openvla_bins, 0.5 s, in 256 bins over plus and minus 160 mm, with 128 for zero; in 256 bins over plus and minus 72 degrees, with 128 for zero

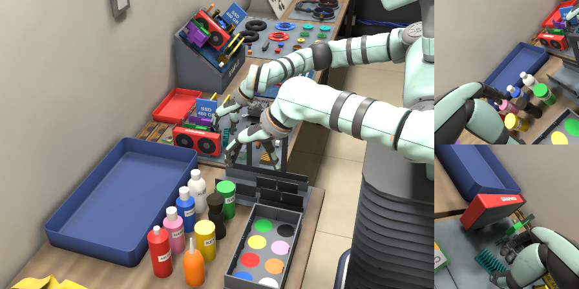R 26 -40 1432, 4 81 58, -99 -3 10, 27, tips 13 19 104, 18 59 105, 3 59 105. L 78 41 978, 9 82 57, 94 12 -33, 81, tips 13 10 103, 18 -89 104, 3 -90 105. Base. Camera 841, -4 -81 -58

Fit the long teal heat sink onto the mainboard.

129 135 133 128 128 128 39 128 134 128 128 122 128 128 121 128 128 128 128 128 128 128 255 128 128 128 128 128 128 128 128 128 128 128 128
